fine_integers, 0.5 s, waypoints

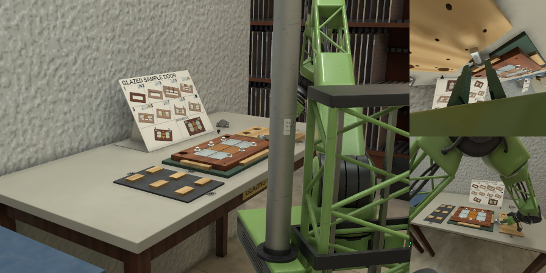R 858 -91 46, -7 64 -77, -99 -12 -1, 29. Base. Camera -949 508 497, 95 -17 -25, -17 -99 0
85817,-9080,4595,-19382,17118,6887,2909,0,0,0

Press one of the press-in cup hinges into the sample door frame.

85735,-8505,3694,-19427,17204,6843,2909,-3,3,-4
